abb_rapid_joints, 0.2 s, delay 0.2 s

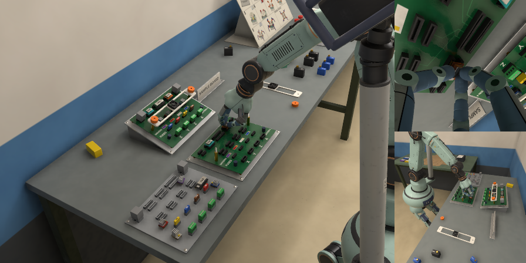R joints -10 7 116 2 19 -12, 491 101 44, 44 12 -89, 84 30 46, 4, tips 0 -17 144, 7 4 148, -4 4 148. Torso joints 154. Base. Camera -335 869 820, 64 -50 -59, -65 -76 -6
MoveAbsJ [-10.4,6.7,116.4,2.3,18.7,-11.8], vmax, fine, tool0;
g_MoveTo 4.5;
Set_thumb [0.0,-16.8,143.8];
Set_index [6.7,4.0,148.5];
Set_middle [-4.3,4.4,147.7];
Set_torso [153.9];
Set_base [0.0,0.0,0.0];

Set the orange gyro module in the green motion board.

MoveAbsJ [-10.4,6.8,115.5,2.4,19.8,-11.9], vmax, fine, tool0;
g_MoveTo 1.1;
Set_thumb [0.0,-22.5,146.0];
Set_index [1.5,0.9,145.1];
Set_middle [-0.7,0.4,145.4];
Set_base [0.0,-0.2,0.0];
